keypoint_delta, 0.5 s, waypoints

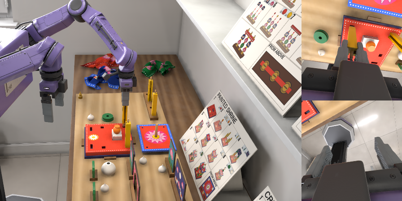R -281 672 1079, 0 100 0, -12 0 -99, 94. L -62 837 1448, 1 100 0, 15 0 -99, 19. Base. Camera 1012, 3 50 87, 100 -6 0

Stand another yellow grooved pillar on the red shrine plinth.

R500500500 L500522500497499519502499482
